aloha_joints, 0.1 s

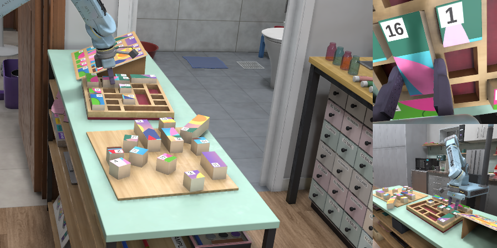R joints -23 52 26 91 -60 42 -124, 546 368 55, 24 4 -97, 17 -99 0, 38. Torso joints 485. Base. Camera 678 -1659 763, 6 92 -39, 99 -3 10
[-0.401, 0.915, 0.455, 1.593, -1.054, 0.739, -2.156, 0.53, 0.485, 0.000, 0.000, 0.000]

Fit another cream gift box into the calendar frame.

[-0.404, 0.922, 0.449, 1.595, -1.059, 0.727, -2.145, 0.46, 0.485, 0.000, 0.000, 0.000]
